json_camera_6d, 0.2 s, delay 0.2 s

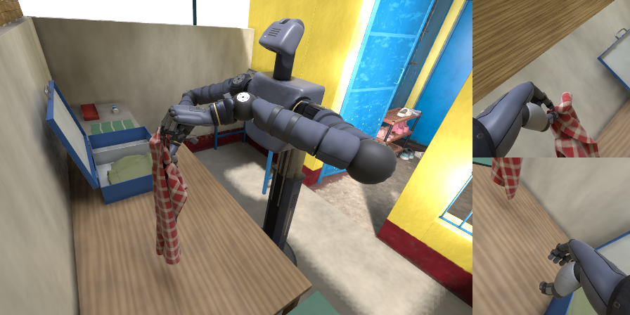R -306 72 1041, -7 85 52, -62 38 -69, 50, tips 15 14 125, 21 79 126, 4 79 125, -13 80 121, -28 82 109. L -185 -51 612, -64 70 31, 75 48 46, 0, tips 16 -40 123, 17 -55 125, 7 -45 63, -10 -43 56, -22 -42 51. Base. Camera 806, 7 -85 -52
{"right": {"position": [-0.306, 0.072, 1.041], "rotation": [0.783, 0.371, -0.500, -0.618, 0.377, -0.689], "gripper": 0.050, "thumb": [0.015, 0.014, 0.125], "index": [0.021, 0.079, 0.126], "middle": [0.004, 0.079, 0.125], "ring": [-0.013, 0.080, 0.121], "little": [-0.028, 0.082, 0.109]}, "left": {"position": [-0.185, -0.051, 0.612], "rotation": [-0.173, -0.526, 0.833, 0.747, 0.482, 0.459], "gripper": 0.000, "thumb": [0.016, -0.040, 0.123], "index": [0.017, -0.055, 0.125], "middle": [0.007, -0.045, 0.063], "ring": [-0.010, -0.043, 0.056], "little": [-0.022, -0.042, 0.051]}, "base": [0.000, 0.000, 0.000]}

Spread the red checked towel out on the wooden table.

{"right": {"position": [-0.306, 0.072, 1.041], "rotation": [0.783, 0.370, -0.500, -0.618, 0.377, -0.689], "gripper": 0.050, "thumb": [0.015, 0.015, 0.125], "index": [0.021, 0.080, 0.126], "middle": [0.004, 0.079, 0.125], "ring": [-0.013, 0.080, 0.122], "little": [-0.028, 0.082, 0.109]}, "left": {"position": [-0.208, -0.096, 0.588], "rotation": [-0.155, -0.524, 0.837, 0.679, 0.559, 0.476], "gripper": 0.000, "thumb": [0.019, -0.068, 0.109], "index": [0.022, -0.027, 0.110], "middle": [0.007, -0.044, 0.063], "ring": [-0.011, -0.042, 0.056], "little": [-0.022, -0.042, 0.051]}, "base": [0.000, 0.000, 0.000]}
